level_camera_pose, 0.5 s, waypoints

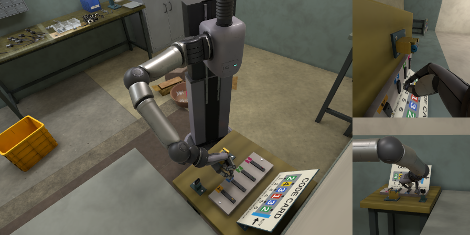R 109 650 363, 49 69 -52, 80 -12 59, 0, tips 12 34 104, 14 44 105, 5 37 57, -8 35 51. Base. Camera 695, -8 70 71, 99 11 0
R527663341549569448580488559000t500500500i500500500m500500500r500500500 B500500500

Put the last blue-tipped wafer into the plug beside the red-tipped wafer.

R519662346546575453580486558000t501503499i500497499
